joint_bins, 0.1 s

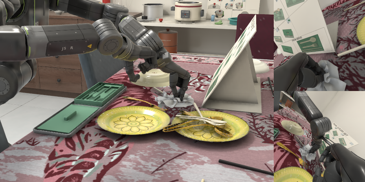R joints 49 78 -50 114 108 -36 -35, 461 -257 888, 21 27 -94, 57 74 34, 7, tips 18 31 106, 18 63 108, 7 43 74, -10 40 66, -21 39 59. L joints 80 -11 -93 55 40 -82 94, 585 -102 769, 0 0 -100, -93 -36 0, 0, tips 15 -40 125, 24 -50 126, 3 -46 125, -10 -43 56, -22 -42 51. Torso joints 227. Base. Camera 479 -1302 1197, -3 95 -32, 100 3 -1

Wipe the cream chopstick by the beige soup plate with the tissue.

128 128 128 128 128 128 128 19 128 128 128 128 128 128 128 128 128 128 128 128 128 128 128 128 134 128 138 127 125 131 0 128 128 128 128 128 128 128 128 128 128 128 128 128 128 128 128 128 128 128
